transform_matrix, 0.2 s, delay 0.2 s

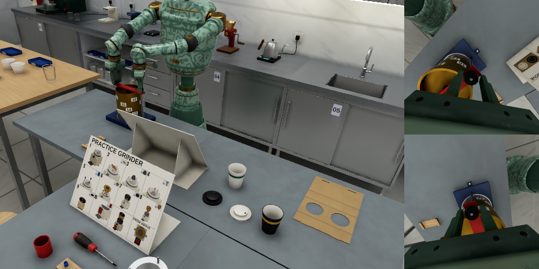R 590 -98 232, 0 -1 -100, -100 6 0, 38. L 593 91 231, 0 -1 -100, 81 58 -1, 38. Base. Camera 1790 1215 939, -73 -43 -52, -54 84 5
right matrix: -0.065 -0.998 0.002 0.590 -0.998 0.065 -0.005 -0.098 0.005 -0.002 -1.000 0.232; gripper: 0.038
left matrix: -0.582 0.813 -0.002 0.593 0.813 0.582 -0.006 0.091 -0.004 -0.006 -1.000 0.231; gripper: 0.038
base: 0.000 0.000 0.000

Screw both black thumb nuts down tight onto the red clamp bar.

right matrix: 0.722 -0.692 0.002 0.591 -0.692 -0.722 -0.002 -0.098 0.003 0.000 -1.000 0.232
left matrix: -0.997 0.076 0.000 0.592 0.076 0.997 -0.004 0.089 0.000 -0.004 -1.000 0.230
